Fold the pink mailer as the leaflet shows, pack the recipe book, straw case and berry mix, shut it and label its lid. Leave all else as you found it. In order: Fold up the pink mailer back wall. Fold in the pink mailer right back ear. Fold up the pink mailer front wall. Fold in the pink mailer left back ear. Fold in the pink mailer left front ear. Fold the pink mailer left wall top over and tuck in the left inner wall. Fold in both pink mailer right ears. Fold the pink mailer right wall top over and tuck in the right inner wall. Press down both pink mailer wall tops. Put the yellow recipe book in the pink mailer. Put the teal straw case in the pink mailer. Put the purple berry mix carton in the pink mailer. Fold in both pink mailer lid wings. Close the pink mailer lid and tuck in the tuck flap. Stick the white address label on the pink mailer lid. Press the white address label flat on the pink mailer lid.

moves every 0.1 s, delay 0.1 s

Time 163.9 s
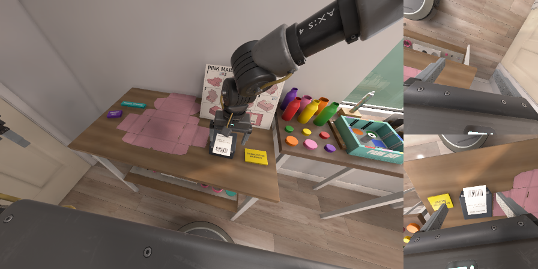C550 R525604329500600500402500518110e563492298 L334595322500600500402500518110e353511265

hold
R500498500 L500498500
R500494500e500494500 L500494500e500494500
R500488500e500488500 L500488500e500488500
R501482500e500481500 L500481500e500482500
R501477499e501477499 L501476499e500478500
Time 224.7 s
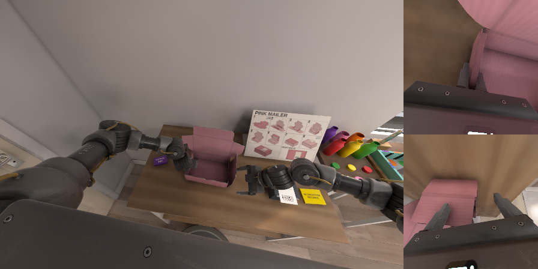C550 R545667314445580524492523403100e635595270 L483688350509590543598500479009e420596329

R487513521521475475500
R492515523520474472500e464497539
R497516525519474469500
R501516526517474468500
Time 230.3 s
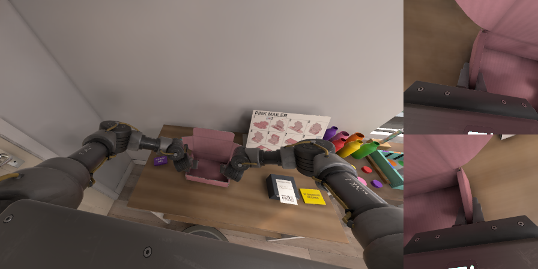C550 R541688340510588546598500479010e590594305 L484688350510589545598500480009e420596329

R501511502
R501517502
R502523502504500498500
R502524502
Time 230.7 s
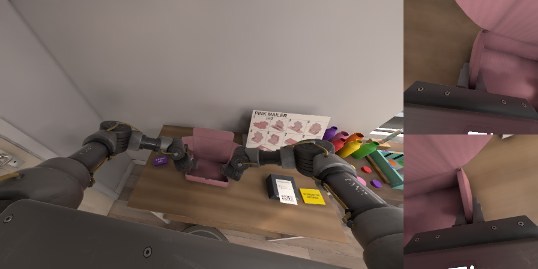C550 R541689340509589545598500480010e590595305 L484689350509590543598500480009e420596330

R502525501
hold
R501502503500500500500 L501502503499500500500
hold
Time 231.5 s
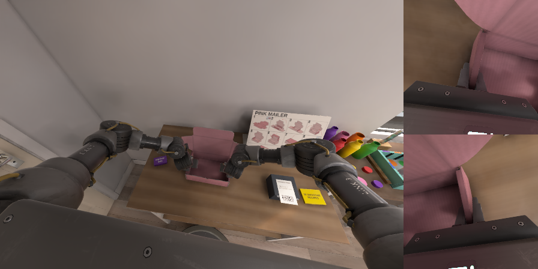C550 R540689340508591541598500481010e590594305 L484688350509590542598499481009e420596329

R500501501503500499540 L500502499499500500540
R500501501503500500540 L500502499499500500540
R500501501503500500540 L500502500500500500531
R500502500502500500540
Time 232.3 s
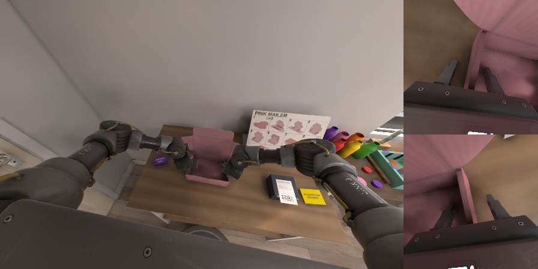C550 R541689340509590543598500481078e590594305 L484689350509590542598499481059e420596329

hold
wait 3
L500501500
R499493497499500500500 L500493497498500501500
R498475491495500501500 L499475492493500502500
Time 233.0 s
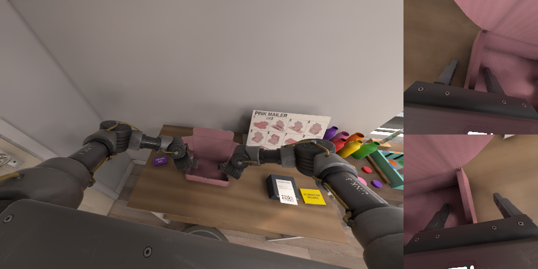C550 R541689340508590543598500481099e590594305 L484689350509591542598499481059e420596329

R497458486491500502500 L498459488489500502500
R497450482488500502500e502463515 L496451485488499503500e506467516
R506453480488503502500e504451517 L490454486487495503500e506458518
R523462480489509503500e515445513 L477463491487486503500e498453516
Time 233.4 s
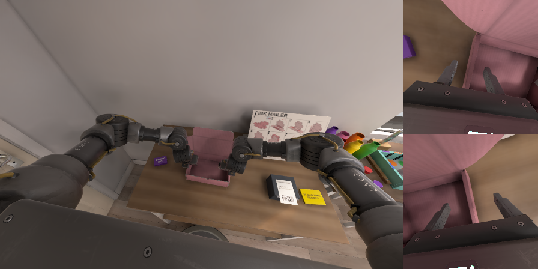C550 R539676335506594533598500481099e592586307 L483676346507595530598499481059e421588333

R544475479489516503500e532454501 L462475497487476502500e485455511
R559488480491521503500e546472488 L452488501489468501500e473467503
R566497481493524503500e555488477 L449496505491464499500e464482495
R568501481494525503500 L449500508492463499500e460493490
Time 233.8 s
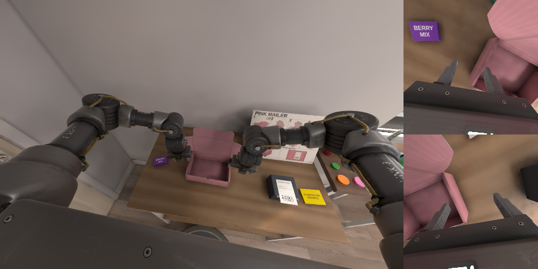C550 R553665327507598520593501463099e603570308 L471665344499599515600499509059e416572337

R568501481495525503500 L457501516493463498500e465498489
R567501481495524502500 L471503528494464497500e481500493
R568501482495524503500 L485504540494463496500e498501499
R567502483496524504500 L495504547494464495500
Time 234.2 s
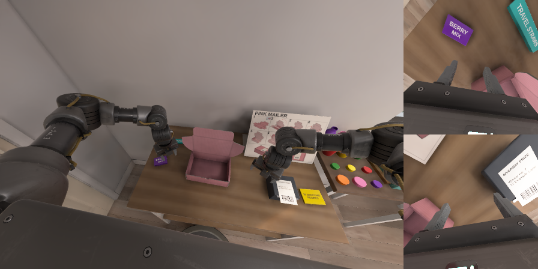C550 R580665320508599510575501434099e625568295 L454666351497600505583500556059e404571334

R568502483497524505500 L500508550495463495500
R567502481497524505500 L501516549497463494500
R566501482497524505500 L500524546498463494500
R565501482497524504500 L499530543498464494500
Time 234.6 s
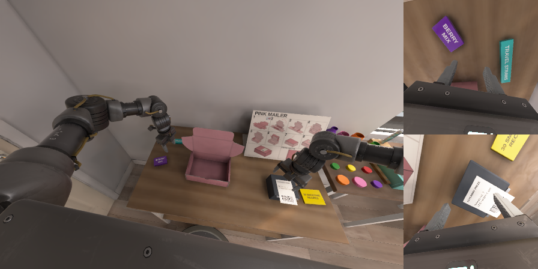C550 R603666314504600504554501416099e642566275 L453668367503600497551501586059e409574335

R564504483497524504500 L500526535499470495500
R564512483498524505500 L500516520500483497500
R561521484499524506500
R557531484499525505500
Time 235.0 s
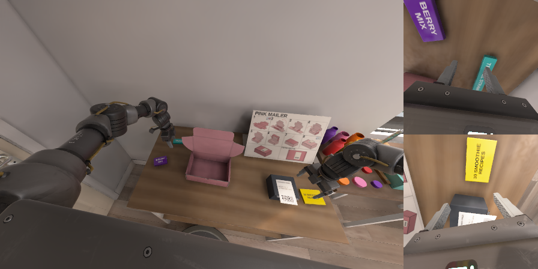C550 R632668306497600499519500402099e651565259 L453678382512599498507502600059e421582335

R543530488500520504500
R524519493500511502500
R507506499
hold
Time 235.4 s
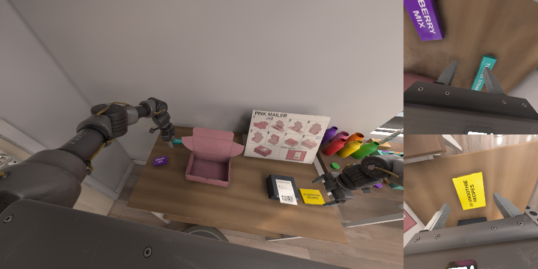C550 R649678301491600500493499400099e652570254 L453678383512599498507501600059e421582336

hold
hold
hold
hold
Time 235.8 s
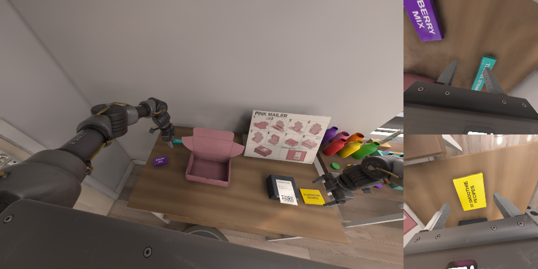C550 R649679301491600500493500400099e653570253 L453679383512599498507501600059e421582335

R500500499 L500499499
hold
L500499499
hold
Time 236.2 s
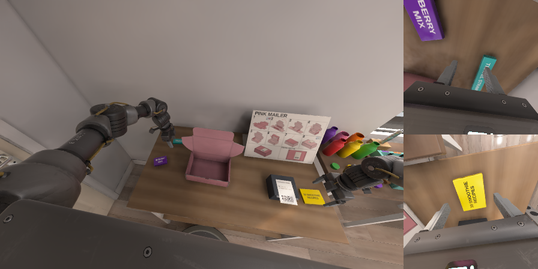C550 R649679301491600500493499400099e653570253 L453678383512599498507501600059e420582335

R500500499500501500500
hold
R499510500500501501500
R496524500501501502500
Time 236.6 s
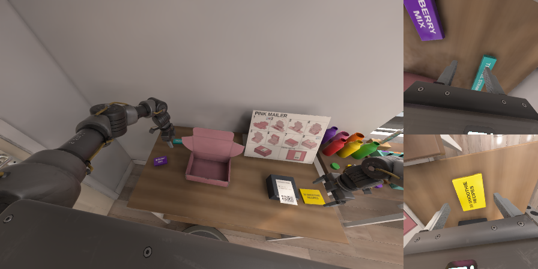C550 R649679300491600500492499400099e653570253 L453678383512599498507501600059e420582335

R495533500501501503500
R496531500
R498521500
R498510500
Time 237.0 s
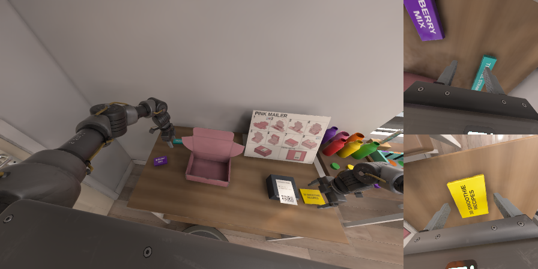C550 R648689301488599501491500400099e650577256 L453678383512599498507501600059e420582335

hold
hold
hold
R500500500500500500471
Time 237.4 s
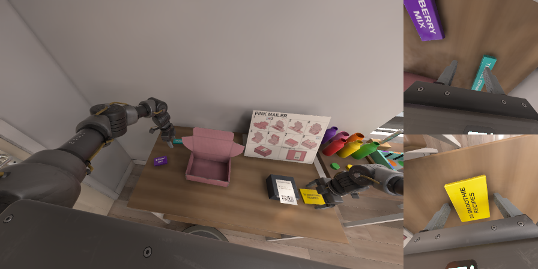C550 R648692301488599501491500400099e649578257 L453678383512599498507501600059e420582335

hold
hold
hold
hold
hold
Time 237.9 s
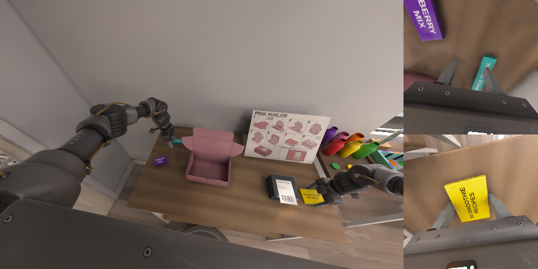C550 R648692301488599501491500400075e649578257 L453678383512599498507501600059e420582335

R500495500
R500477500
R500457500e512471488
R496445501
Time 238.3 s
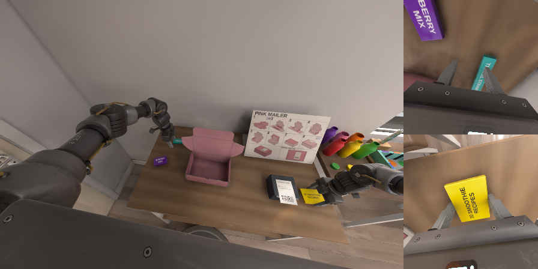C550 R647689301488599501491500400075e650577255 L453678382512599498507501600059e420582335

R487447502
R469459508
R453475513499501501500 L500500500
R441489517
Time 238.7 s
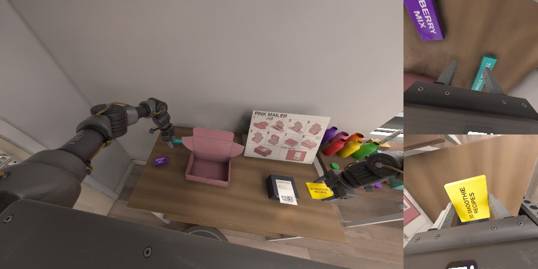C550 R643670302488599502491501400075e654566251 L453679383512599498507501600059e421582335

R438496517500502500500e489504529
R436499517
R437499517500502500500
R437499516
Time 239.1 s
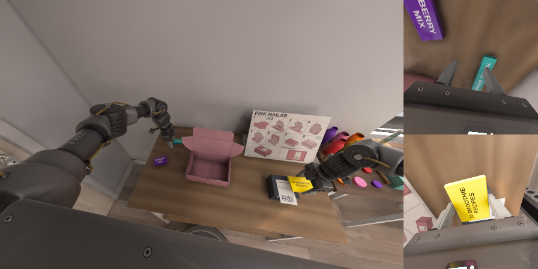C550 R619666309489599502489500401075e651566260 L453678382512599498507501600059e420582335

R437500517500501501500
R437500517500501501500
R436499517e468507542
R437499517500502500500
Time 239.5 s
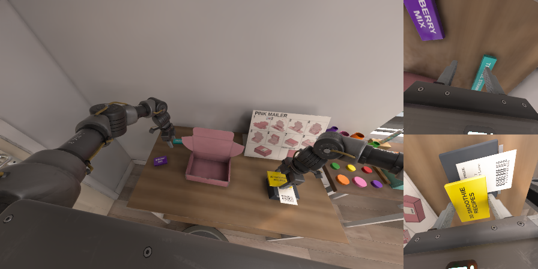C550 R594666316488599502487500401075e641571276 L453678382512599498507501600059e420581335

R437499517
R437499517
R437499518500501500500
R438499517500502500500
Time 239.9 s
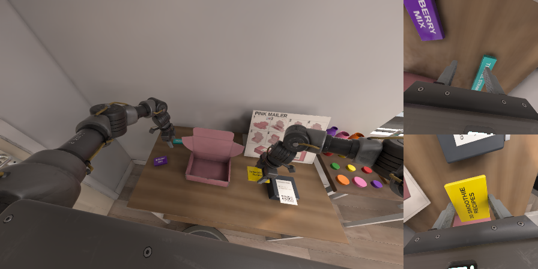C550 R570666323488599502485500401075e626575292 L453678383512599498507501600059e420582335

R438499517e448505532
R437499516501501500500e446503529
R438499517501501500500e443503526
R437499517501502500500e441503522
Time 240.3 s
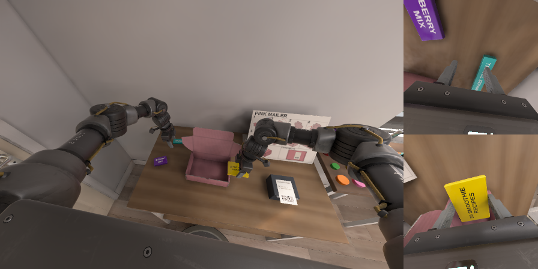C550 R545666329488599502483500401075e605577305 L453678382512599498507501600059e420582335

R437499517
R437499517500501500500
R443499515500501501500
R463499509
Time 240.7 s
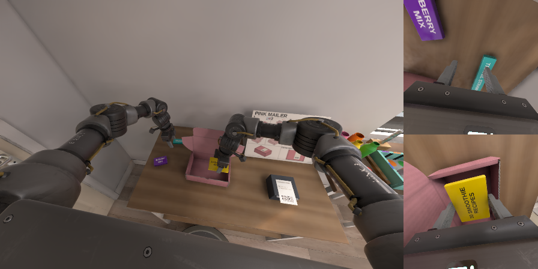C550 R521666336489599502481500402075e582578313 L453678382512599498507501600059e420582335

R486499503
hold
hold
hold
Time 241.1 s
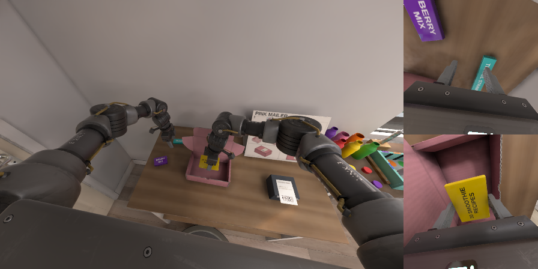C550 R511666339488599502480500402075e573579314 L454679382513599498507501600059e421582335

hold
R499500500500500499500
R499500500
hold
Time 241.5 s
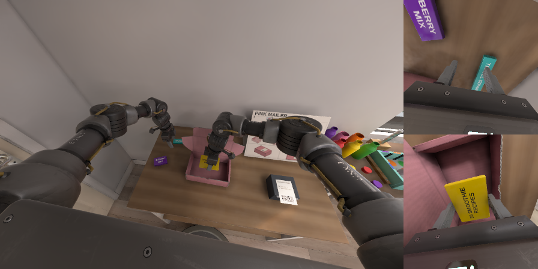C550 R512666339488599503480500402075e573579314 L453678382512599498507501600059e421582335

hold
R501514500
R500530500
R500539500
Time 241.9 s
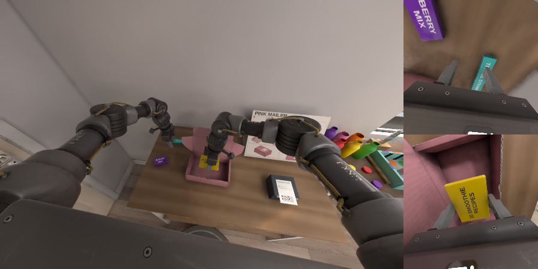C550 R511667339488599503480500402075e571579314 L453678383512599498507501600059e420582335

R500538501
R500537500
R500534499
R500527499
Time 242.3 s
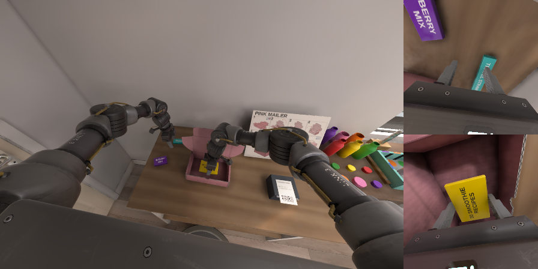C550 R511683339488599502480500402075e568588311 L453678382512599498507501600059e420582335

R500519500
R500509500
hold
R500500500
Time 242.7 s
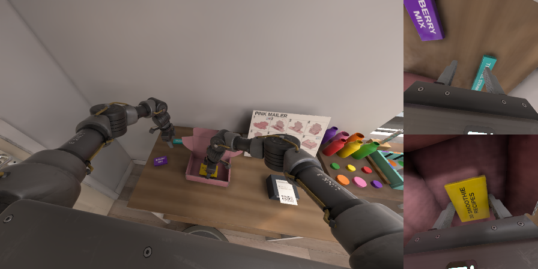C550 R511691339488599503480500402075e565593309 L453678382512599498507501600059e420582335

hold
hold
R500500500500500500516
hold
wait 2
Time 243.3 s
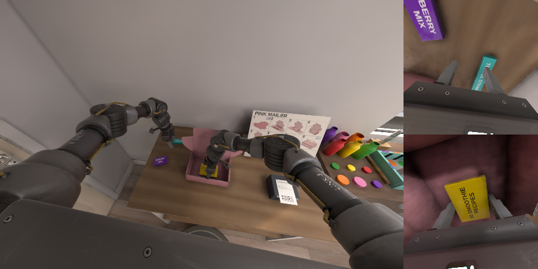C550 R511691339488599503480500402076e565593309 L453678383512599498507501600059e420582335

hold
hold
R500487499e505490505
R500465499e511477511
R504446499500500501500
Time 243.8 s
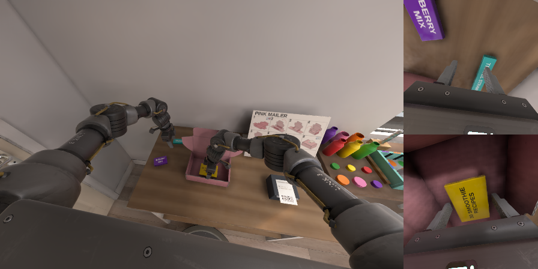C550 R511690339488599502480500402091e565592309 L453678382512599498507501600059e420582335

R509440497501500503500
R524448491501500508500
R541462483502500514500
R556474477503500519500
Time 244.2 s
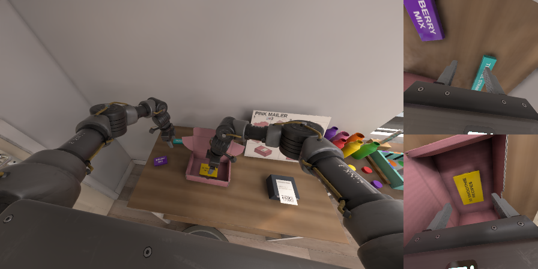C550 R515669338484599504480501402091e579581312 L454678382513599498507501600059e421582335

R562480475503500521500e607503452
R563482474503500522500e600502439
R562482474503500522500e590501429
R561482474504500521500e578498423
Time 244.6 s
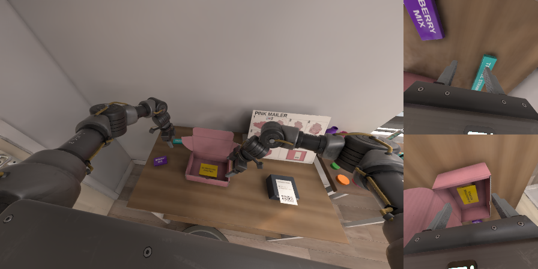C550 R537660328459591508480500402091e618581296 L453678382512599498507501600059e420581335

R561483474504500521500e566494421
R550486479504500517500
R528492489502500510500
hold
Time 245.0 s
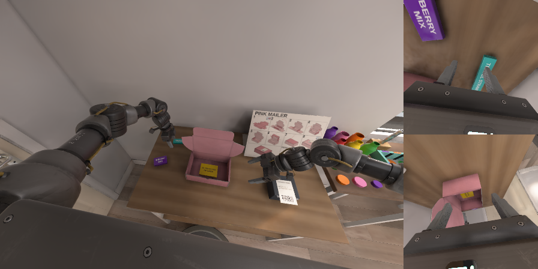C550 R558654320439578512480500402091e644579267 L453678383512599498507501600059e420582335

hold
hold
hold
hold
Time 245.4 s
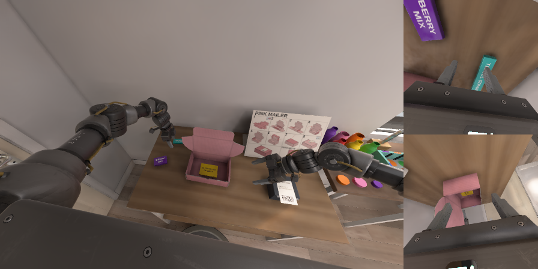C550 R562652318434574513480500402091e646579264 L453678382512599498507501600059e420581335

R502500498
R502501498
hold
R501500500
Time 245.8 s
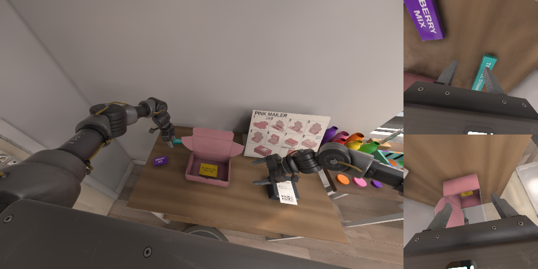C550 R562653318434574513480500402091e645579264 L453678383512599498507501600059e420581335

hold
hold
R500500500
R498500501 L498500499 B500500498
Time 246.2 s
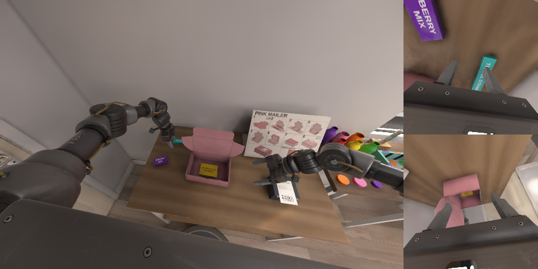C550 R562653318434574513480500402091e646579264 L453678382512599498507501600059e420581335

R497500501500499500500 L496500499500499500500 B500500495
R496500502 L494500498 B500500490
R496500502500499500500 L493500498500499500500 B500500486
R495500503500498500500 L491500497500498500500 B500500483
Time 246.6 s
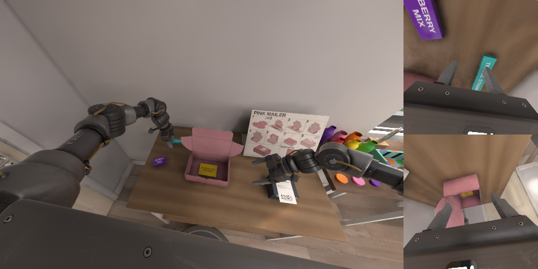C550 R562653318434574513481500402091e646579265 L452678382512599498506501600059e419581335

R492500505500497500500 L488499496 B500500481
R489500507500497500500 L483500495500497500500 B500500479
R487499507500497500500 L480500494500497500500 B500500479
R486499508500496500500 L478500492500496500500 B500500480
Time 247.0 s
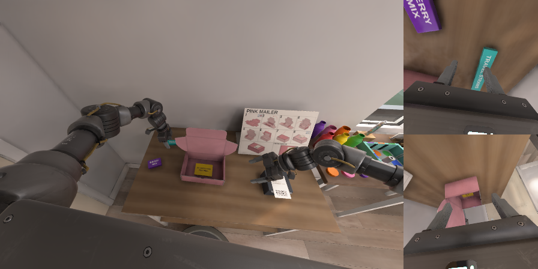C550 R558653320434574510484500401091e643580268 L447678381512599499503501600059e413581334

R486499508500496500500 L478499492500496500500 B500500482
R486500507500496500500 L479500492500496500500 B500500484
R487500506500497500500 L481500493500496500500 B500500487
R488500506500497500500 L483500493500497500500 B500500491
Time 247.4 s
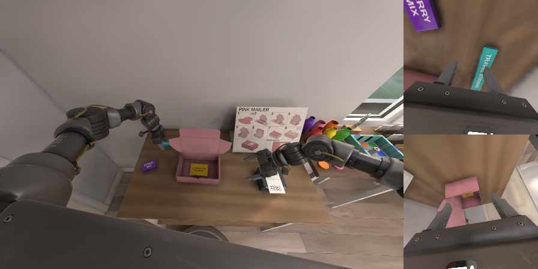C550 R553653323433574507489499401091e639581274 L439678378512599500498501600059e404581331

R490500505500497500500 L485500494500497500500
R492500504 L487500494
R493500503500498500500 L489500495500498500500
R495499502 L493500497
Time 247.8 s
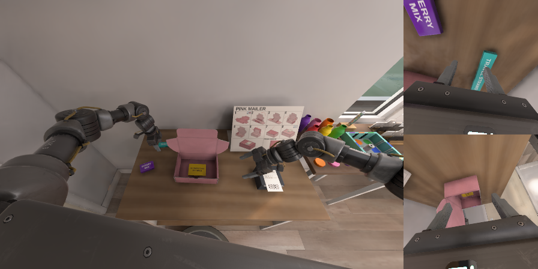C550 R549653325433574504493499400091e636581278 L433678376512599500494501600059e398581328

R498500501 L496500499
R499500500
hold
hold
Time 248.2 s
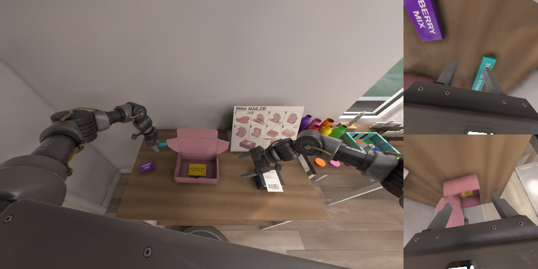C550 R548653326433574504494499400091e635581280 L431678375512599500493501600059e396581327

L509485508500499500500
L518473517
L526475525501498500500
L527492525500498501500
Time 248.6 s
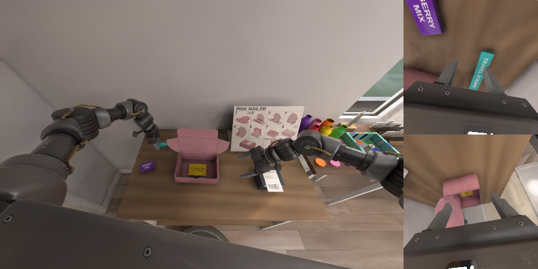C550 R548653326433574504494499400091e635581280 L434673378513599501492500600059e399579329

L526513525500497501500
L524525524
L514522514
L506510506
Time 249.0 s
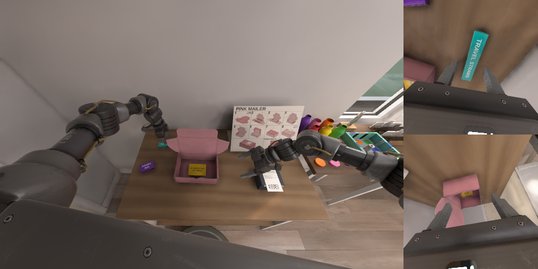C550 R548653326433574504494499400091e635581280 L444675387512599501489501599059e417580335

hold
hold
L499500500
hold
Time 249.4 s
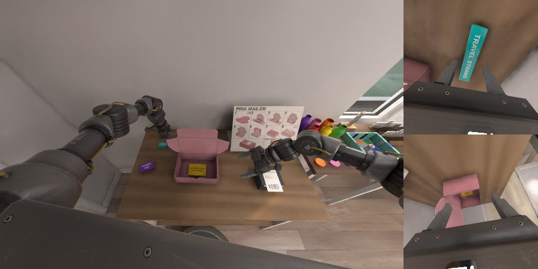C550 R548653326433574504494499400091e635581280 L446678389512599501489500599059e422582336

hold
L503515499500502500500
L504530498500503500500
L505536497500503500500
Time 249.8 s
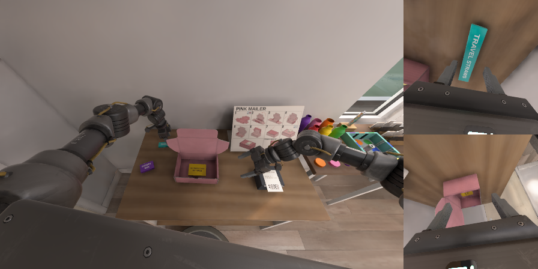C550 R548653326433574504494499400091e635581280 L446679389512599501489500599059e424583335

L504528500500502500500
L503515501
L502505501501501500500
hold
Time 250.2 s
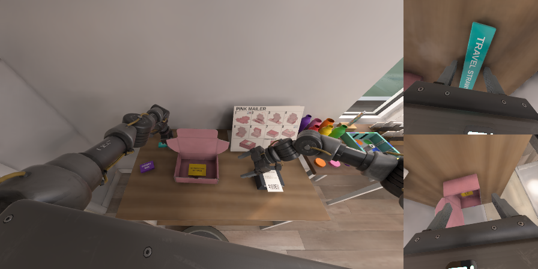C550 R548653325433574504494499400091e634581279 L447691388512599500493501600059e441592332

hold
hold
L500500501500500500472
hold
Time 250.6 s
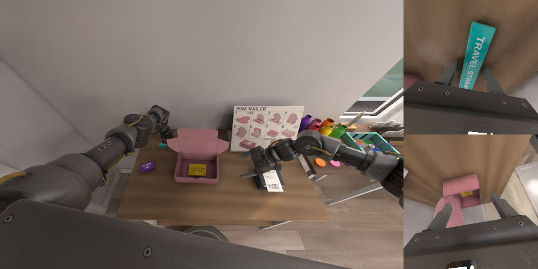C550 R548653326433574504494499400091e635581280 L448691388512599501493500600059e441592332

hold
hold
hold
hold
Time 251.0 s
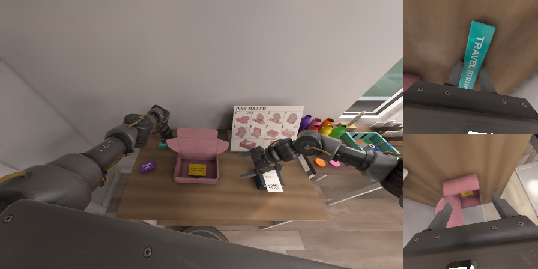C550 R548653326433574504494499400091e635581280 L447691389512599501493500600035e441592332

L500494499500500500495e489494503
L501482499e469484507
L500470500e454478508
L498463500e453475507
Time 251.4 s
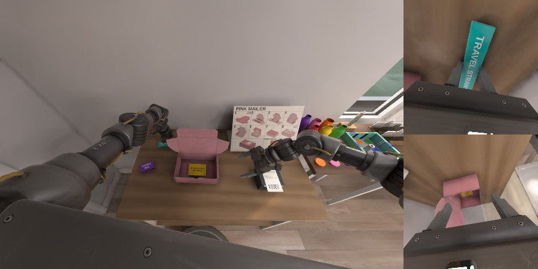C550 R548653326433574504494499400091e634581280 L447689388512599501493500600035e436590333

L494455497
L489450494
L472459486499501500500
L455475477499502500500
